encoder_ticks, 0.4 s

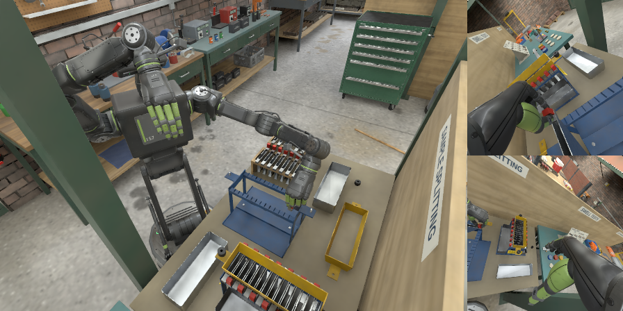R joints 143 11 -89 74 -76 98 -116, 427 10 625, 0 0 -100, 100 0 0, 96, tips 15 -12 123, 21 106 124, 4 106 125, -13 107 122, -28 104 102. L joints 71 42 -44 53 94 -85 -60, 605 328 261, 4 -6 -100, -44 89 -8, 3, tips 15 -32 124, 16 -56 126, 7 -44 65, -9 -41 57, -21 -40 52. Torso joints 454. Base. Camera 1046 -87 1024, -68 31 -67, 45 89 -5
3673,2172,1035,2887,1181,3163,729,96,15,-12,123,21,106,124,4,106,125,-13,107,122,-28,104,102,2857,2529,1544,2646,3120,1081,1362,3,15,-32,124,16,-56,126,7,-44,65,-9,-41,57,-21,-40,52,454,0,0,2048

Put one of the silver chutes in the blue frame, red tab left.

3673,2172,1035,2888,1181,3163,729,96,15,-12,123,21,106,124,4,106,125,-13,107,122,-28,104,102,3015,2504,1520,2585,3118,978,1411,0,16,-42,121,17,-47,123,7,-45,64,-10,-43,56,-21,-41,52,455,0,0,2048
